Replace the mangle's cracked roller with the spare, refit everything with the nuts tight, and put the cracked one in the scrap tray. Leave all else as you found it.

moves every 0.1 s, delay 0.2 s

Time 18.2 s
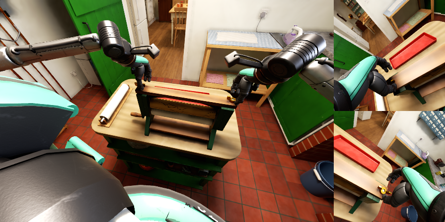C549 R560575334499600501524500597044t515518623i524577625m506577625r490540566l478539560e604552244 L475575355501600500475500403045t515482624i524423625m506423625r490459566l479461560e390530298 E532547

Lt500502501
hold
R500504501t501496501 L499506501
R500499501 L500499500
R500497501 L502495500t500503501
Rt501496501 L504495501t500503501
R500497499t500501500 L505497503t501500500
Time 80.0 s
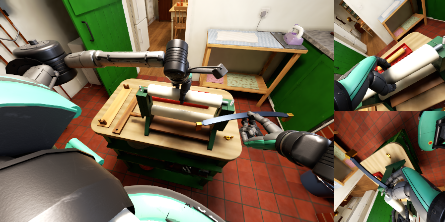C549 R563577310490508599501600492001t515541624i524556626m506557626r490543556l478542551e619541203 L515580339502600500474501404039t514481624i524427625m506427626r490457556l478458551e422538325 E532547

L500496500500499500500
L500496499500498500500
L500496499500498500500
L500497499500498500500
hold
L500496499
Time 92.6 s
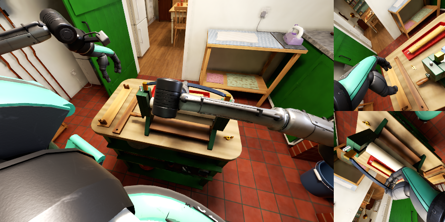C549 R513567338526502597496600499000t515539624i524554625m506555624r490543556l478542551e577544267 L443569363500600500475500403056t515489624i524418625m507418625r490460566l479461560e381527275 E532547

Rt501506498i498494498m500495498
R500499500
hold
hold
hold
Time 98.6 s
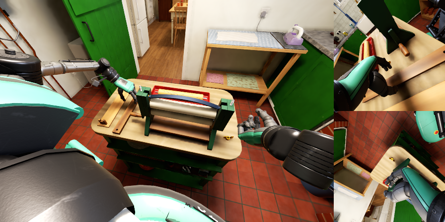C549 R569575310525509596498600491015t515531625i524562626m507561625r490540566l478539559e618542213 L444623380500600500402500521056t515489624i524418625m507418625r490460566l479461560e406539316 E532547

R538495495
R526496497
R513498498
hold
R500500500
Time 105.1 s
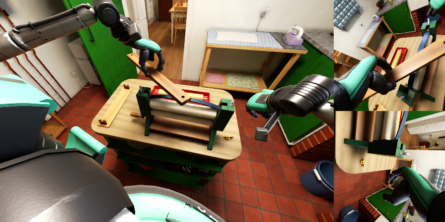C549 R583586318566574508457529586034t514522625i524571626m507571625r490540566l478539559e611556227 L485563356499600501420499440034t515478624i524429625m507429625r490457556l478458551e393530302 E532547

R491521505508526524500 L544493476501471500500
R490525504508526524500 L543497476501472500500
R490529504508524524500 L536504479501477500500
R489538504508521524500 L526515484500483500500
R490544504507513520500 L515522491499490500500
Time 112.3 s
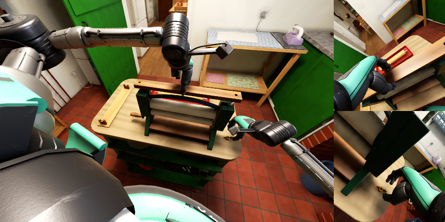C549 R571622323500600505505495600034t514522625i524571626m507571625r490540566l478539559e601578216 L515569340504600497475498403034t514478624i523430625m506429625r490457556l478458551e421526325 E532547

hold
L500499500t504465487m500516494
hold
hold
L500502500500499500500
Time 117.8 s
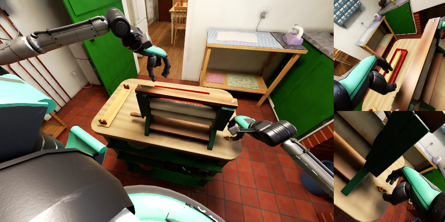C549 R571622323500600505505495600034t514522625i524571626m507571625r490540566l478539559e601578216 L489570360503600497419501441037t515480625i524428626m507428625r490460566l478460559e395530305 E532547

L464526528502529499500i500499500
L467535526502527499500
L472544521502522499500
L480551515502517500500
L487556509501510500500e513506515
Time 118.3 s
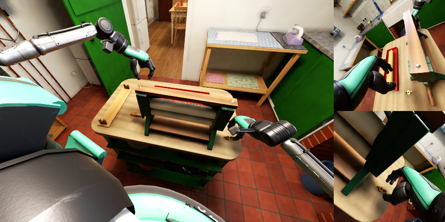C549 R571622323500600505505495600034t514522625i524571626m507571625r490540566l478539559e602578216 L471581375505600499401504486033t515478625i524429625m507429625r490460566l478460559e397532307 E532547

L494558504501505500500
L497556502
L499553499501501501500
L499541500
L500528500
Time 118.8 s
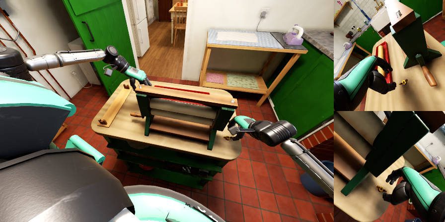C549 R571622323500600505505495600034t514522625i524571626m507571625r490540566l478539559e601578216 L465609379505600499400506503034t515478625i523429625m507429625r490460566l478460559e403536313 E532547

L500514500
hold
hold
hold
hold
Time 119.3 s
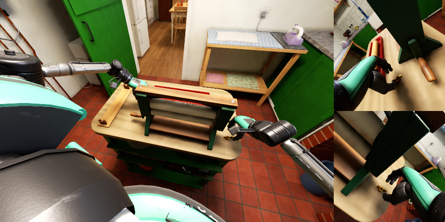C549 R571622323500600505505495600034t514522625i524571626m507571625r490540566l478539559e601578216 L465622379505600500400505504034t515478625i523429625m507429625r490460566l478460559e407539316 E532547

R499505501 L500504500497499500500
R498511501500499500500 L499510500493499500500
R497520500 L499518500491499500500
R497524500 L500523500492499500500
R499523501 L500523500495499501500
R500518501 L501518500
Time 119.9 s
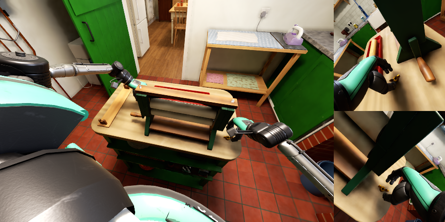C549 R570626323500600505505495600034t514522625i524571626m507571625r490540566l478539559e600579216 L464626379505600492400505502034t515478625i523429625m507429625r490460566l478460559e410542318 E532547

R501513501 L502513501
R502510502 L502510501
L502505501
R502504501 L501503501500500500500
hold
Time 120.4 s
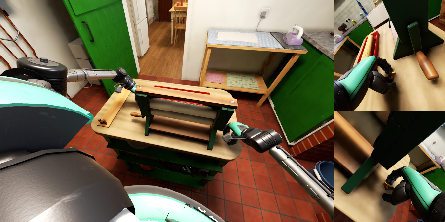C549 R570635324500600505504495600035t515521625i524571626m507571625r490540566l478539559e598581217 L465634379505599488400505501034t515478625i523429625m507429625r490460566l478460559e416547321 E532547

Rt500502499
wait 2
Rt500503500 Lt499499499
R500502500 L500502500
R500501500 L499500499t498498499
R500501500t500505500i500493500m500495500 L499499499t499495500i500504500m500505500
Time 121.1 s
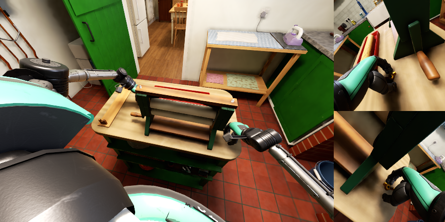C549 R571635325500600505504495600035t515521624i524571626m507571625r490540566l478539559e598581217 L465634380504599488400504501034t516478624i523429625m507429625r490460566l478460559e417547322 E532547

Rt500505500 Lt500496500
Rt500505500i500493500m500495500 Li500504500m500505500
Rt500505500i500493500m500495500 Lt500497500i500504500m500505500
Rt500505500i500493500m500495500 Li500504500m500505500
Rt500506500i500493499m500495500 Lt500497500i500504500m500505500
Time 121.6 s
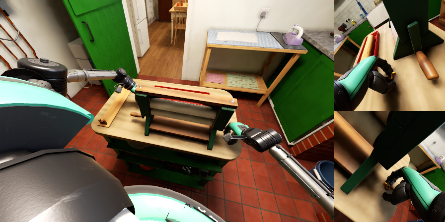C549 R570635324500600505504495600026t515524625i524564626m507566625r490540566l478539559e598581217 L465634379505599488400505501026t515474624i523433625m507434625r490460566l478460559e416547321 E532547

R500501500t500506500i499492499m500495500 Lt500497500i500504500m500505500
Rt500507500i500493500m500495500 Lt500497500i500504500m500505500
Rt500507500m500494500 Lt500497500i500504500m500505500
Ri500496500m500494500 Lt500501500i500505500m500501499
Rt500506498i499497498m499498498 Li500505500m500500499
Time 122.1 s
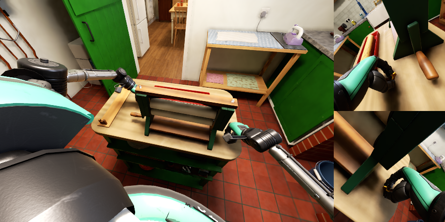C549 R570635324500600505504495600012t515529625i524553626m507559626r490540566l478539559e598581217 L465634379505599488400505501015t515471624i523440625m507441626r490460566l478460559e416547321 E532547

Rt501511497i498496498m499496497r500500497l501500498 Li500505500
Rt501512496 Lt500498500i500501500m500501500
Rt501513496i500498499m500494498r500500497l501501497 Lt501493499i500501499m499503499r500500499l501500499
R501497500r500500497e504496501 L500496500m499502499r500500497l501500498
R501491500t501513497l501500498 L500490500m500502499
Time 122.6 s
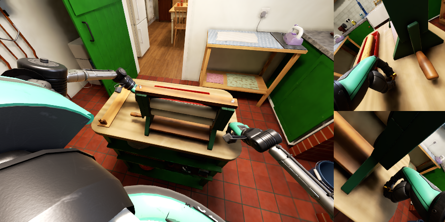C549 R570635324500600505504495600008t515530625i523549625m506557625r490540564l479539558e598581217 L465634379505599488400505501014t515472624i524444626m507442625r490460566l478460559e416547321 E532547

R501484500t501511498i500499500r500500497l500500498 L500484500t500495499i499503499m500503499r500500497l500500498
R499480500t501510498i500501500m500495498r500500497l500500498 L500481500t500495499m500504499r500500497l500500498
R500483500l500500498 L500483500l500500498
R500490500r500501498l500501498 Lt500494499r500499498l500499498
Lm500503499r500499498l500499498
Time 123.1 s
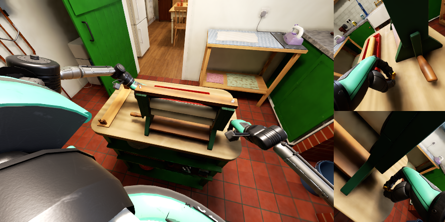C549 R570629324500600505504495600008t514531625i524549625m507558626r490540560l479540554e600579217 L465628379504599488400505501012t515470624i524444625m506443625r490460562l479460556e413544320 E532547

L500500500
hold
hold
R499491500 L500491500
R499480500 L500481500
R500464500 L501467500
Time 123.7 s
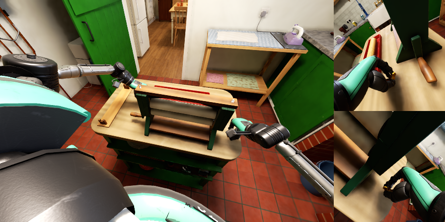C549 R571627324500600505504495600008t514530625i524549625m507558626r490541558l478541553e600579217 L465627379504599488400505501012t515470625i524444625m506443625r490459559l478459554e412543319 E532547

R500453499 L501456499
R500444499500499500500 L500448500
R500442500 L500444500
R500441500t501511497m499494497r500501500 L501443499499498499500t499494498r499499499
R499441500t501510497e508479516 L501444496499495499500l500500499
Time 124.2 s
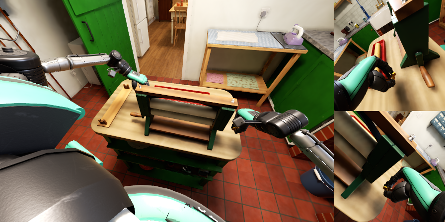C549 R570609324500600505504495600008t514530625i524549625m507558626r490541558l478541553e604574219 L465610379504599488400505501012t515470625i524444625m506443625r490459559l478459554e407538316 E532547

R499441500e507477517 L501451491499488500500
R498442501500501500500t501511497 L502459485499480500500
R489449504500506499500t501510498 L502468481499474500500
R480459508499511498500 L502476479499472500500
R474470511499513498500t501511498 L502481480499472500500t500492498m500504498r500500499
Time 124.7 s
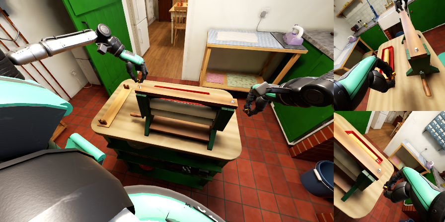C549 R570580324500600505504495600008t514530625i524549625m506557625r490542558l478541553e607564227 L466584376506599489401505485012t515470624i524444625m506442625r490458558l478459553e398532308 E532547

R474480512499514498500 L502485481499472500500i499504499m500505498r500499498l500499499
R482495509500510498500 L502485480499472500500e483503472
R490507505500505498500 L503485479500472500500l500499499e486504473
R498509501 L503484479500472500500
R500503500 L504483479499472500500
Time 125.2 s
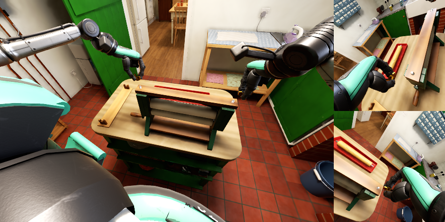C549 R560566328504600504523495597008t514530625i524549625m506557625r490542558l478541553e601558243 L467575367510599492417504445012t515470624i523444625m506443625r490458557l478459552e387531293 E532547

L503484479499472500500
L503486481499473500500
L502491484500476500500
L502498487499480500500
L501507491499488500500
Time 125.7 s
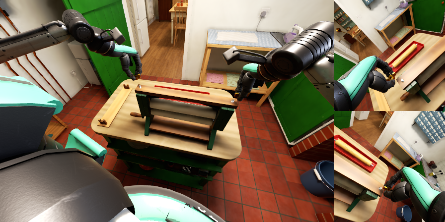C549 R559569329506600504525495597008t514530625i524549625m506557625r490542558l478541553e600559244 L468566356513599499456505410011t515470624i523444625m506443625r490457557l478458552e383530284 E532547

L501512495499494500500
L500510498t500493498i500502499m500504498
Lt500494498
Lr500500501l501501501
Lt500494499
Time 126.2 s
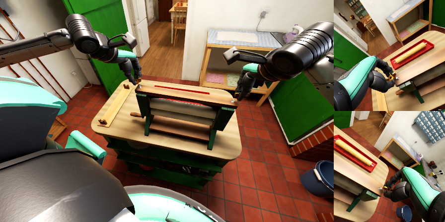C549 R559569329506600504525495597008t514530625i524549625m506557625r490542558l478541553e600559244 L469569352514599501475504403011t515470624i523444625m506443625r490457557l478458552e383530283 E532547

hold
hold
R496502500500500502500 L504500499501500501500
R493505501500500504500 L507501497502500502500
R491507502501499505500 L509503496503500502500
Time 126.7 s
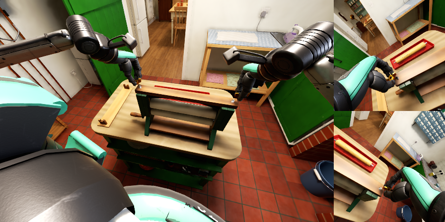C549 R559569329506600504525495597008t514530625i524549625m506557625r490542558l478541553e600559244 L468569352514599500475504403012t515470624i524444625m507443625r490457558l478459552e383530283 E532547

R492506503501499504500 L509503496503500502500
R495505502 L506503498
R499504501500500501500 L502503500
R502503501 L499503501
R502502501 L499503502
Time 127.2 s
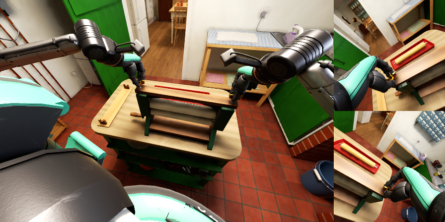C549 R555572330499600504524496597008t514530625i524549625m506557625r490542558l478541553e598561244 L472570351511599504475507403012t515470624i524444625m507443625r490457558l478459552e384530286 E532547

R502502501 L499503501
R502503501 L500502501
Rt500512496 L500503501
R502503501t500513496m500493497 L501502501
Rr500501499l500500499
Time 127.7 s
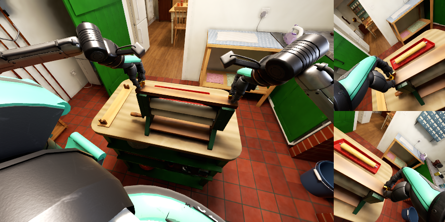C549 R555573331499600505524496597008t515530625i524549625m506557625r490542558l478541553e599562243 L472572351511599504475507404012t515470624i524444625m507443625r490457558l478459552e384529286 E532547

Rr499501498 Lt500492498
Rl500501499 Lt500491498i499503499
Rt500514496l500501499 Lr500500499l500499499
hold
Lr500499498
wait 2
R503501501 L500500502
R503499501 L499498503e500503500
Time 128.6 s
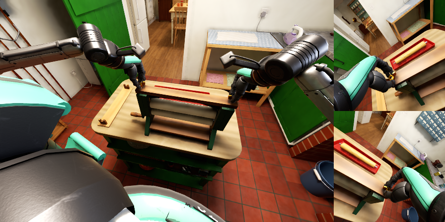C549 R555573331499600505524496597007t515530625i524549625m507557625r489543556l478542551e599562243 L472572352511599504475507404011t515470624i524444625m507444625r490457556l478458551e384529286 E532547

Le500504500
R502499501
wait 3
Rt500507498m499496498 Lt500495499i500502500m500501500
Rt501500500m500499500 Lt500500499i500500501m500501500
Rt500499500i500501501m500501500 Lt500501500i500499500m500499500
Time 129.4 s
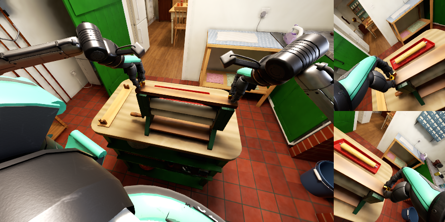C549 R555573331499600504524496597008t515530625i524549625m507557625r489543556l478542551e599562243 L471572352511599504475507404012t515471625i524444625m507444625r490457556l478458551e384530286 E532547

Rt500499500i500502501m500502500 Lt500501500i500498500m500498500
Rt500499500i500504501m500503500 Lt500501500i500497499m500496500
Rt500498500i500504501m500503500 Lt500502500i500496500m500496500
Rt500494499i500513500m500508500r500500502l501498502 Lt500507499i500489500m500489500r500502503l501502502
Rt499488499i501525499m500512500r501497504l500499503 Lt500512499i500484500m500484500r500501503l500501503
Rt500486499i500522499m500516500r500498506l501498506 Lt500510500i500485500m500484501r500502506l500502505
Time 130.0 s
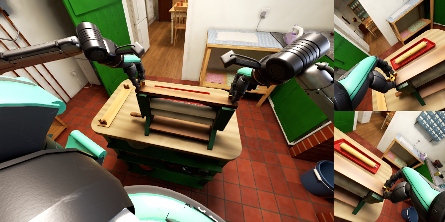C549 R556573331499600505524496597014t515527625i524553626m507560625r489543556l478542551e599562243 L471572352511599504475507403018t515474625i524441625m507441625r490457556l478458551e384530286 E532547

Rt500491500i500515499m500511500r500499503l500499503 Lt500505500l500501503
Rt500498500r500500502 Li500496500l500500502
Rt500502500r500500502l500500502 Lt500499500r500500502l501500502
Lt500499500r500500502
Rr500500502 Lr500500502
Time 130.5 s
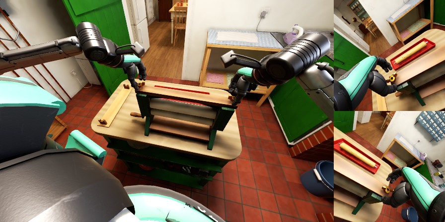C549 R556573331499600505524496597047t515515624i524577625m507577625r490540563l478540557e599562243 L471572352511599504475507403047t515485624i524423625m507423626r490459563l478460557e384530286 E532547

Rt500501500r500500502l501500502 Lr500500502l500500502
Rr500500502
Lr500501501
Lr500501501l501501501
hold
L500500500500500501500
R501500501498500500500 L501500501498500506500
R501500502495500499500 L502499503496500511500
R499500505 L501499506496500509500
R496500508 L497500508
